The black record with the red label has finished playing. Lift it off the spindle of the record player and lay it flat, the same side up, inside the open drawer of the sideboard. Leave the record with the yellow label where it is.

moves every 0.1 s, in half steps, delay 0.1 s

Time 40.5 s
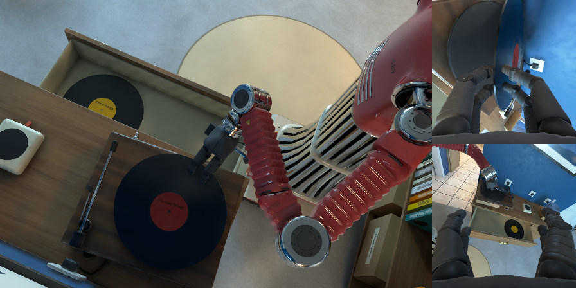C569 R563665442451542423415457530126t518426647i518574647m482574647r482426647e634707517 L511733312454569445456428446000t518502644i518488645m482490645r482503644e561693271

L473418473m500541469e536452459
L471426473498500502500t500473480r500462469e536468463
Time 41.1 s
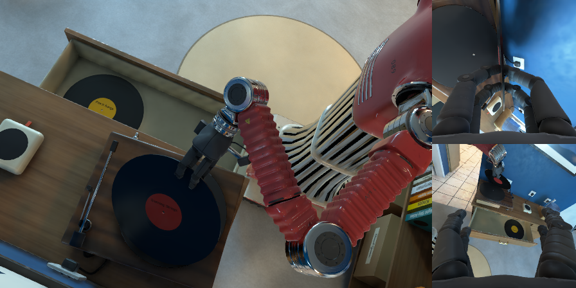C569 R563664442451542423415457530126t518426647i518574647m482574647r482426647e635707517 L504709303454569444456427447000t519502644i518490644m482492644r482504644e564679267

L508468517e524462482
L506482517e524480478
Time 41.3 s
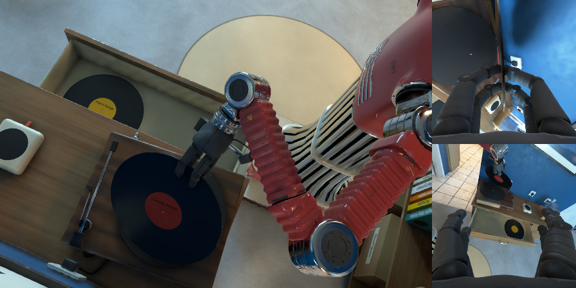C569 R563665442451542423415457530126t518426647i518574647m482574647r482426647e635707517 L504705304454569444456427447000t519502644i518490644m482492644r482504644e565675267

L503494508e522498480
hold
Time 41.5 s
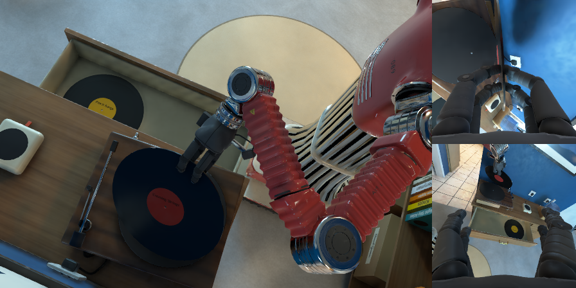C569 R563665442451542423415457530126t518426647i518574647m482574647r482426647e635707517 L505703305453569444456427447000t519502644i518490644m482492644r482504644e565671268

hold
L502498522
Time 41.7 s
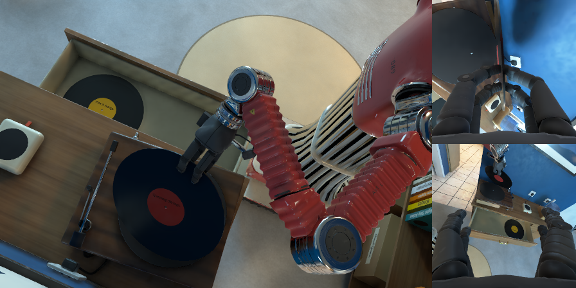C569 R563665442451542423415457530126t518426647i518574647m482574647r482426647e635707517 L505703305454569444456427447000t519502644i518490644m482492644r482504644e564670268

L504496543500502500500m500538473r500460467e504486500
L505494567500504500500e495470514
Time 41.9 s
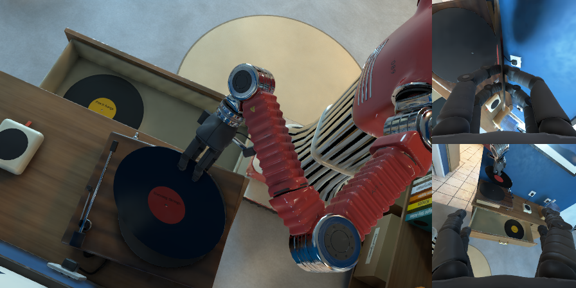C569 R563665442451542424415457530126t518426647i518574647m482574647r482426647e635707517 L505703307454569444456427447000t519502644i518490644m482492644r482504644e564670269

L508492583500504500500e487462525
L512492600500506500500e480462538
